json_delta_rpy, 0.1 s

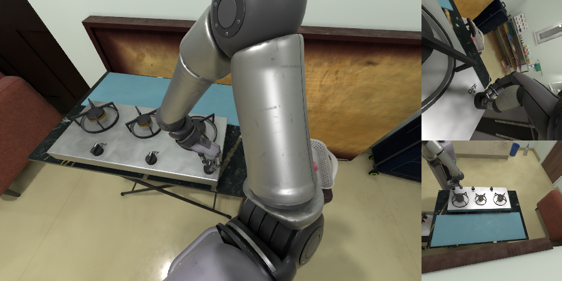R 296 -202 815, -18 16 -97, -71 -71 2, 7, tips 12 29 105, 17 50 105, 3 49 106, -11 46 102. Base. Head -40 55. Camera 106 -48 1293, 44 -37 -82, -64 -77 0

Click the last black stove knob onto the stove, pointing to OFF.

{"arm": {"position": {"x": -0.4, "y": -0.4, "z": -3.6}, "grip": 0.00, "thumb": {"thumb_x": 0.3, "thumb_y": -0.2, "thumb_z": 0.9}, "index": {"index_x": 0.1, "index_y": 1.5, "index_z": 0.8}}}
